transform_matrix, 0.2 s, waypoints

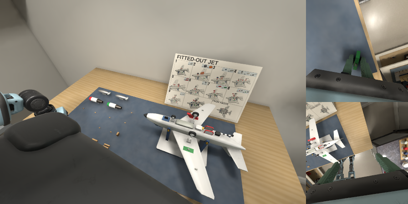R 421 -303 412, 0 0 -100, 0 -100 0, 110. L 223 586 24, 1 0 -100, -89 46 -1, 22. Base. Head 29 46. Camera 167 38 549, 61 33 -72, 48 -88 0
right matrix: 1.000 -0.002 0.000 0.421 -0.002 -1.000 0.001 -0.303 0.000 -0.001 -1.000 0.412; gripper: 0.110
left matrix: -0.460 -0.888 0.005 0.223 -0.888 0.460 -0.003 0.586 0.000 -0.006 -1.000 0.024; gripper: 0.022
base: 0.000 0.000 0.000
head: 0.500 0.808

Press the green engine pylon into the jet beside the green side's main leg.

left matrix: -0.460 -0.888 0.001 0.223 -0.888 0.460 0.005 0.585 -0.005 0.001 -1.000 0.024; gripper: 0.000
head: 0.499 0.806
